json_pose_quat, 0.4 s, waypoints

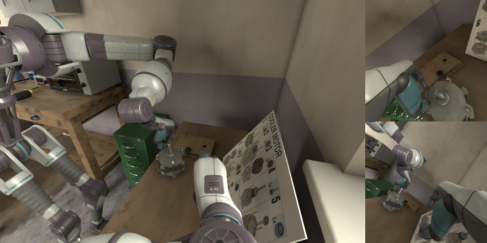R 771 -63 169, -9 56 -82, -14 81 57, 19, tips 24 31 133, 25 86 135, 8 54 93. L 562 167 77, 0 0 -100, -20 -98 0, 0, tips 24 -44 133, 27 -69 135, 9 -54 92. Base. Camera 811 -360 535, -27 82 -51, 96 28 -4
{"right": {"position": [0.771, -0.063, 0.169], "rotation": [0.024, 0.081, -0.951, -0.296], "gripper": 0.019, "thumb": [0.024, 0.031, 0.133], "index": [0.025, 0.086, 0.135], "middle": [0.008, 0.054, 0.093]}, "left": {"position": [0.562, 0.167, 0.077], "rotation": [0.001, 0.995, -0.100, -0.001], "gripper": 0.000, "thumb": [0.024, -0.044, 0.133], "index": [0.027, -0.069, 0.135], "middle": [0.009, -0.054, 0.092]}, "base": [0.000, 0.000, 0.000]}

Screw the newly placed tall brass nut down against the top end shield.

{"right": {"position": [0.771, -0.064, 0.169], "thumb": [0.024, 0.030, 0.133], "middle": [0.008, 0.055, 0.093]}, "left": {"position": [0.564, 0.169, 0.078], "rotation": [0.002, 0.912, -0.409, -0.001], "thumb": [0.025, -0.049, 0.132], "index": [0.028, -0.065, 0.133], "middle": [0.009, -0.054, 0.085]}, "base": [0.000, 0.000, -0.001]}
